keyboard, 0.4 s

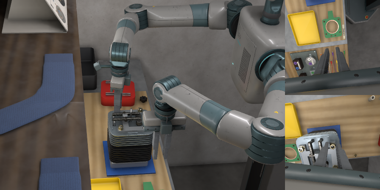R -26 1157 1525, 0 100 -1, 11 1 99, 25. L 125 1054 1151, 0 100 0, 99 0 15, 22. Base. Camera 1394, 4 58 81, 100 -6 0

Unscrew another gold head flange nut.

R> e26 x25
